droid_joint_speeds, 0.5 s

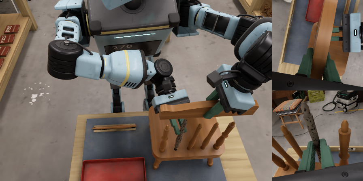R joints 140 3 -108 103 -147 79 -72, 588 84 313, 93 15 -35, 15 -99 -1, 12. L joints 138 22 -74 57 110 -106 129, 602 135 440, -3 -34 -94, -100 9 0, 20. Torso joints 355. Base. Camera 872 -94 921, -60 8 -79, 15 99 -1

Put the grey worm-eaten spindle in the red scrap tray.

[0.01, 0.01, 0.03, 0.03, 0.04, 0.03, 0.01, 1.00, 0.01, -0.01, 0.01, -0.02, 0.00, -0.02, 0.00, 1.00, 0.000, 0.000, 0.000, 0.000]
